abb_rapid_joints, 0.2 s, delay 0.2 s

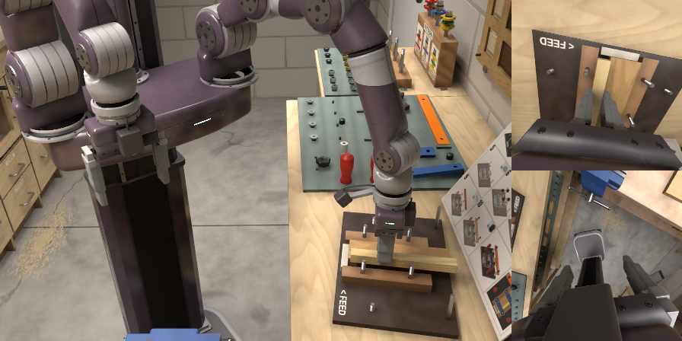R joints -11 -1 18 127 0 36 11, 321 -139 1162, 0 0 -100, 0 -100 0, 94. L joints 11 53 21 81 0 25 35, 487 273 930, 0 0 -100, -72 69 0, 19. Torso joints 859. Base. Camera 1030 -325 1630, -73 43 -54, 53 85 -4
T_ROB_R: MoveAbsJ [-10.8,-1.3,18.3,126.6,-0.1,36.5,10.9], vmax, fine, tool0;
T_ROB_R: g_MoveTo 94.0;
T_ROB_L: MoveAbsJ [11.2,53.5,20.8,81.1,0.2,24.6,34.8], vmax, fine, tool0;
T_ROB_L: g_MoveTo 19.2;
Set_torso [858.9];
Set_base [0.0,0.0,0.0];

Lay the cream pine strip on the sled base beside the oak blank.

T_ROB_L: MoveAbsJ [11.3,54.7,21.3,80.4,-0.1,23.1,35.1], vmax, fine, tool0;
T_ROB_L: g_MoveTo 0.3;
Set_base [-0.1,0.0,0.0];
